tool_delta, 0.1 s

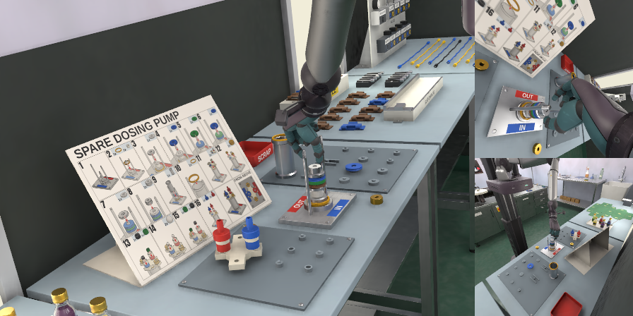R 103 430 1211, 25 95 18, -58 0 81, 25, tips 15 19 124, 15 74 126, 6 43 75, -10 40 66, -22 39 59. Base. Camera 1369, -4 32 95, 99 13 0

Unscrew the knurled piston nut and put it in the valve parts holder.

R501500513500500500496t500503500i500497500m500500501r500500499l500500500 B500500500
